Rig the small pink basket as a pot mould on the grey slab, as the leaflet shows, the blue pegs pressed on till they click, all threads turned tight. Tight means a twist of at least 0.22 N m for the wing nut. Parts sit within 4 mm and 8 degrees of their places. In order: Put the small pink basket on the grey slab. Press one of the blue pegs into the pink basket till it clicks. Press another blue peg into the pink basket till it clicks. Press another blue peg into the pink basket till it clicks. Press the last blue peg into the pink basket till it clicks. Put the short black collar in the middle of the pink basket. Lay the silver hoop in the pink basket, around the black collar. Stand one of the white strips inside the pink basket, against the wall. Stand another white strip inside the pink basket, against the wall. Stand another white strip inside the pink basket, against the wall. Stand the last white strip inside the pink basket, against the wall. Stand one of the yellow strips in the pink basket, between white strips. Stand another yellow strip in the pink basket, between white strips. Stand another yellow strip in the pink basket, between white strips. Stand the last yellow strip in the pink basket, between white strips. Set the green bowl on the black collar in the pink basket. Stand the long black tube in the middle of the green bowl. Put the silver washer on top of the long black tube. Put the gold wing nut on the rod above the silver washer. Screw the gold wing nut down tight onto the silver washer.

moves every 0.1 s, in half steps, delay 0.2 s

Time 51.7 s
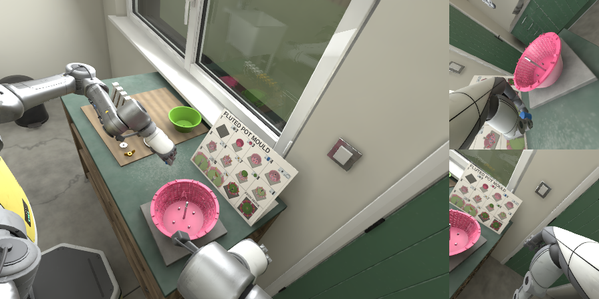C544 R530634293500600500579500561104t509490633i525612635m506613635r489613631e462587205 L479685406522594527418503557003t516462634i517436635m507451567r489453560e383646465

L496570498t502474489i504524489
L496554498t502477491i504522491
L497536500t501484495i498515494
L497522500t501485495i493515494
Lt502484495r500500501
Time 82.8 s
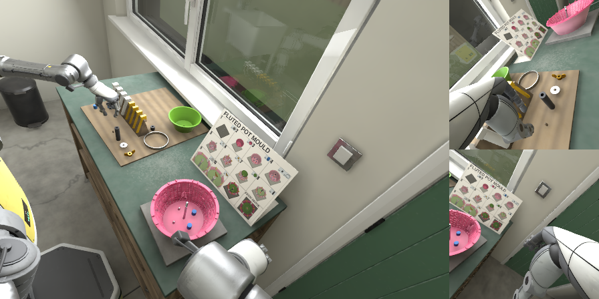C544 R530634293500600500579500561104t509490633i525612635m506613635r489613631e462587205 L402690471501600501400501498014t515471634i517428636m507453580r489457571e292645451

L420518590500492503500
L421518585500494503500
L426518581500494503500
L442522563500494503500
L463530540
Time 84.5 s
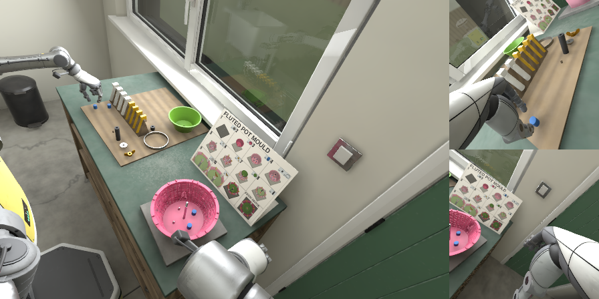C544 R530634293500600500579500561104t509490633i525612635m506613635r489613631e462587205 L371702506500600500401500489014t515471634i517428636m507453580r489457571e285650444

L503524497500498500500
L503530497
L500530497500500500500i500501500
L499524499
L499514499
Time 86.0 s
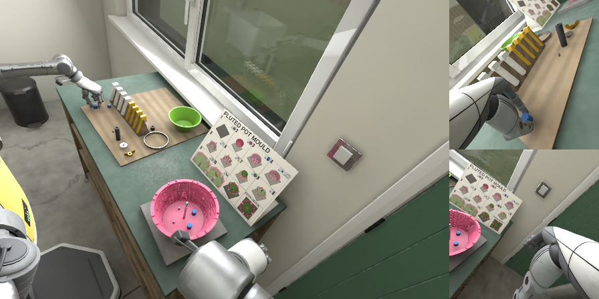C544 R530634293500600500579500561104t509490633i525612635m506613635r489613631e462587205 L372710506500600500401500489006t516466635i517436637m507453580r489457571e286655444

Lt501486496i502512496
Lt501487496m500500497r500500497
Lt501487496i502512496m500500497r500500497
Lt501488496m500500497r500500497
Lt501488497m500500497r500500497
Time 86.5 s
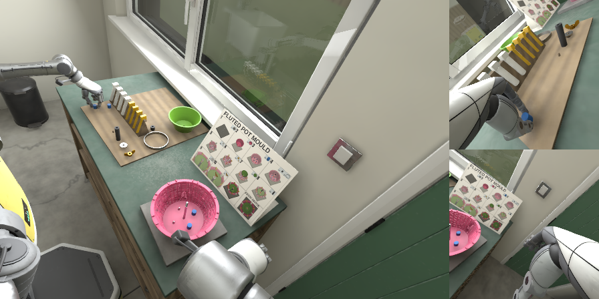C544 R530634293500600500579500561104t509490633i525612635m506613635r489613631e462587205 L372710506500600500401500489004t516465634i517437635m507452576r489457568e286655444

L499494499t501484495i502516494m500500497r500499497
L499478499t503473490i504527488m500500497
L500456497t504465484i506535482m500500497r500499498
L505426490500508500500t505465483i507535481m500500497r500499498
L515408481500516500500t505464483m500500497r500499498
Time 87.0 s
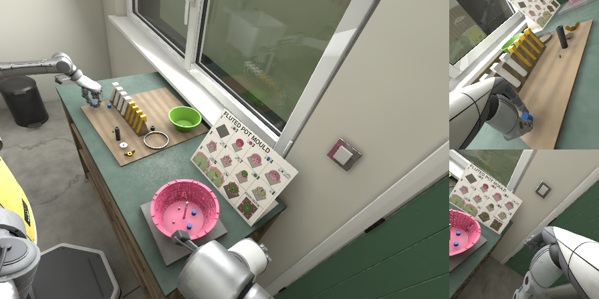C544 R530634293500600500579500561104t509490633i525612635m506613635r489613631e462587205 L372707506500600500401500489003t516464634i518437635m507452572r489456563e286654444

L537430454499522501500t505464483m500499498r500499499e511462517
L560462427499528501500t504464483r500498499e512472516
L572480410500530500500t504464483e521486519
L576486403500530500500t504464483m500500499
L578488402499530501500t504464483
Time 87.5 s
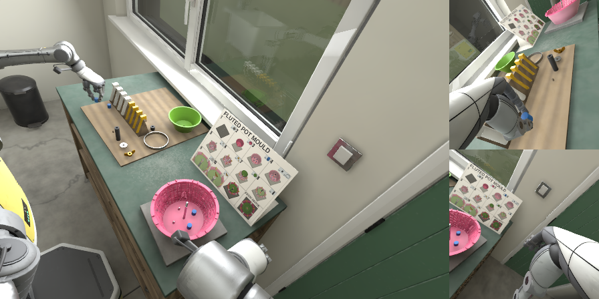C544 R530634293500600500579500561104t509490633i525612635m506613635r489613631e462587205 L382692494499600500400499508003t516464634i517438635m507451568r489454561e287644447

L578488402499532501500t505464483
L576486403499532499500t505464483
L578486402499530499500t505464483
L578488402499530499500t505464483
L576486403499530499500t505464483
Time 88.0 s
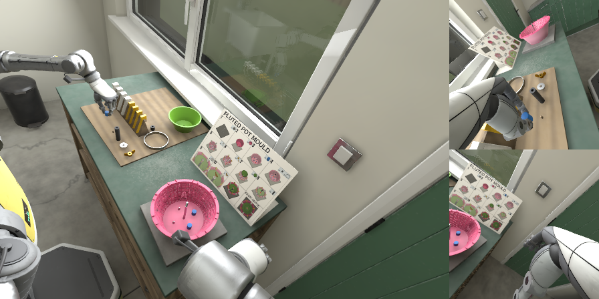C544 R530634293500600500579500561104t509490633i525612635m506613635r489613631e462587205 L403688468497600501407497536003t516464634i517438635m507451568r489453560e297644454

L578486402499530499500t505464483
L578486402499532499500t505464483
L578486402499532499500t505464483
L578486402499530499500t505464483
L578486402500530500500t505464483
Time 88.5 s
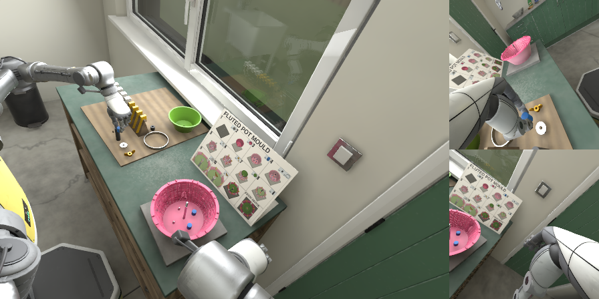C544 R530634293500600500579500561104t509490633i525612635m506613635r489613631e462587205 L424685442497600502421496561003t516464634i517438635m507451568r489453560e320653463

L578486402500530500500t505464483
L576486403500530497500t505464483
L575486405500530497500t505464483e636522484
L573488406499530499500t505464483
L575488405500530500500t505464483
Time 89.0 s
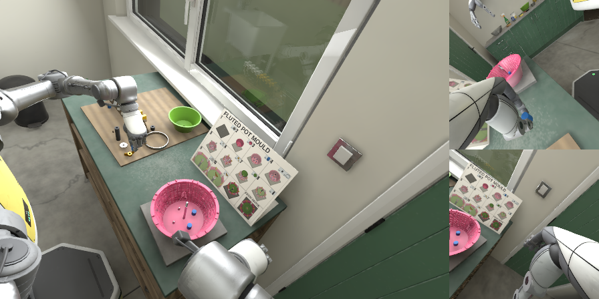C544 R530634293500600500579500561104t509490633i525612635m506613635r489613631e462587205 L446682415497600504441495581003t516464634i517438635m507451568r489453560e356661466

L573486403501530499500t505464483
L573486403500530497500t505464483
L573486406499528499500t505464483
L575486407499530499500t505464483
L573486406500530497500t505464483
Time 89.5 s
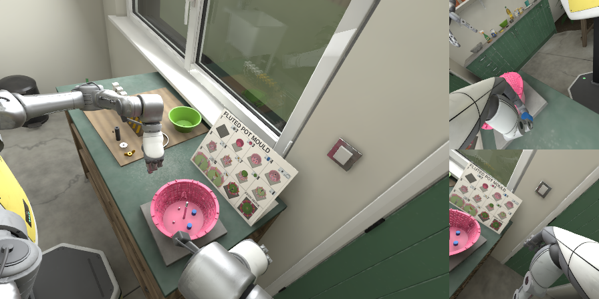C544 R530634293500600500579500561104t509490633i525612635m506613635r489613631e462587205 L467679389497600505467495594003t516464634i517438635m507451568r489453560e392661457

L573488406500528497500t505464483
L573488409500528497500t505464483
L568496414500530497500t505464483
L550526436500530497500t505464483
L532560458500528497500t505464483
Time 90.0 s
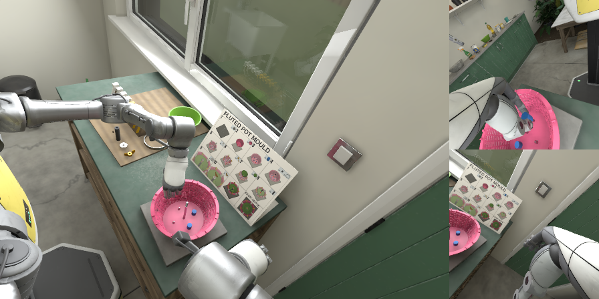C544 R530634293500600500579500561104t509490633i525612635m506613635r489613631e462587205 L488676363498600506495494600003t516464634i517438635m507451568r489453560e422654436

L515578483499516496500t505464483
L503580497497506497500t505464483
L497568503t505464483
L497554503t505464483
L497536500t505464483
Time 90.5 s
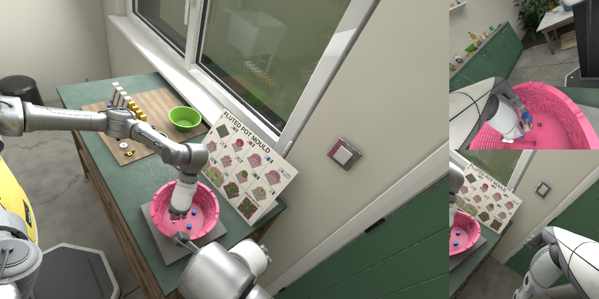C544 R530634293500600500579500561104t509490633i525612635m506613635r489613631e462587205 L495694355500600506512494599003t516464634i517438635m507451568r489453560e430658423

L497520500501500499500t505464483
L497508500t505464483
Lt505464483
Lt505464483
Lt505464483
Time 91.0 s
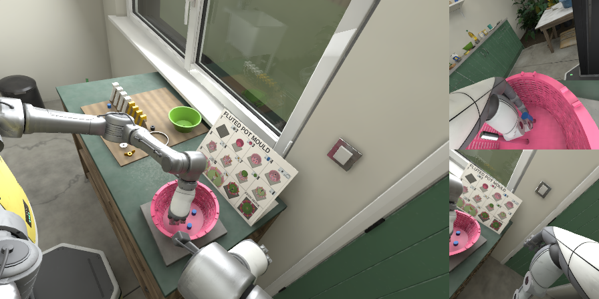C544 R530634293500600500579500561104t509490633i525612635m506613635r489613631e462587205 L495701355500600506512494599003t516464634i517438635m507451568r489453560e429663422

Lt505464483
Lt505464483
L496498501t505464483i507534482
L494498503t505464483
Lt505464483
Lt505464483
Lt505464483
Lt505464483
L499500501499500501500t505464483
L499506501496500504500t505464483
L497512500496500504500t505464483
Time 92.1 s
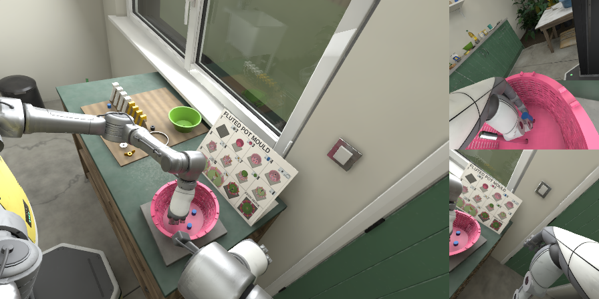C544 R530634293500600500579500561104t509490633i525612635m506613635r489613631e462587205 L495701355500600506512494599003t516464634i517438635m507451568r489453560e428663423

L497514500t505464483
L497514500t505464483
L497516500t505464483
L497518503t505464483
L497518503t505464483
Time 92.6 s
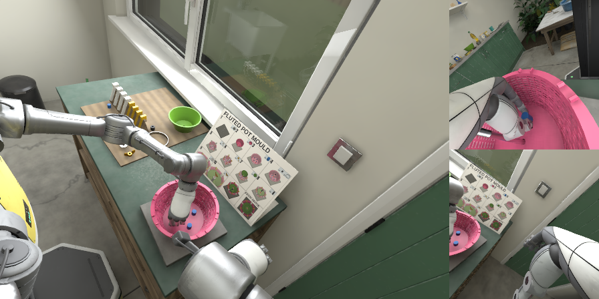C544 R530634293500600500579500561104t509490633i525612635m506613635r489613631e462587205 L495705355498600504512496599003t516463634i517437635m507451568r489453560e428665422

L499518501t505464483
Lt505464483
L497506503t504465483i507535481
L497500503t504465483
L497498503t504465484
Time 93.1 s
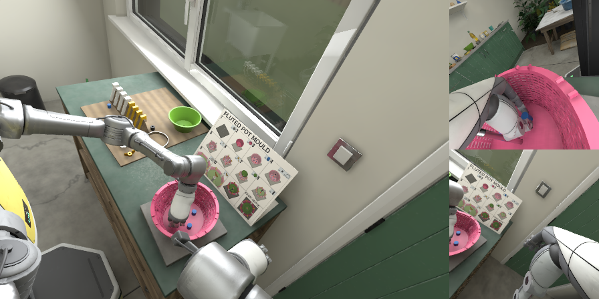C544 R530634293500600500579500561104t509490633i525612635m506613635r489613631e462587205 L495707355498600504512496599003t516463634i517438635m507451568r489453560e428666421

Lt504465484
Lt504465484
Lt504465483
Lt504465483
Lt502481493i503519492
Lt500500501i500501500
Lt500501500i500499500
hold
